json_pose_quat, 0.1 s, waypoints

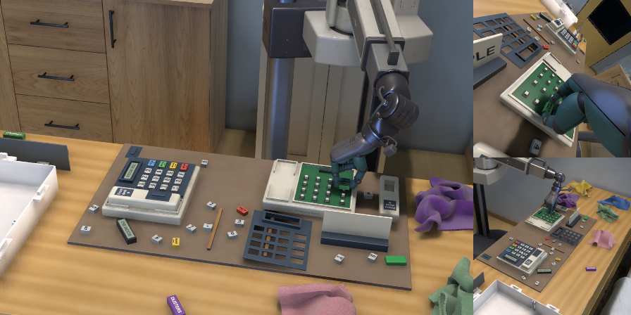R 592 -147 59, -1 7 -100, -28 -96 -6, 5, tips 16 29 121, 16 66 123, 7 33 70, -8 29 64, -17 31 56. Base. Camera 1940 -592 1025, -83 11 -54, 11 99 3
{"arm": {"position": [0.592, -0.147, 0.059], "rotation": [0.033, -0.989, 0.143, 0.008], "gripper": 0.005, "thumb": [0.016, 0.029, 0.121], "index": [0.016, 0.066, 0.123], "middle": [0.007, 0.033, 0.070], "ring": [-0.008, 0.029, 0.064], "little": [-0.017, 0.031, 0.056]}, "base": [0.000, 0.000, 0.000]}

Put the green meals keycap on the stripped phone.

{"arm": {"position": [0.592, -0.147, 0.056], "gripper": 0.000, "thumb": [0.017, 0.039, 0.118], "index": [0.017, 0.055, 0.120], "middle": [0.007, 0.032, 0.071], "little": [-0.016, 0.030, 0.059]}}
